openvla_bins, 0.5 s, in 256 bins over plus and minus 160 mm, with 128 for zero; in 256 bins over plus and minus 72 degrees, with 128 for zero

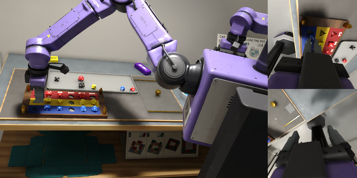R 365 -78 1073, -19 84 50, 97 24 -3, 94. L -356 32 994, -20 76 62, -11 -64 76, 12. Base. Camera 1519, 19 -84 -50

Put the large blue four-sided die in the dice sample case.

128 128 128 128 128 128 255 126 135 131 128 127 127 30 128 128 128
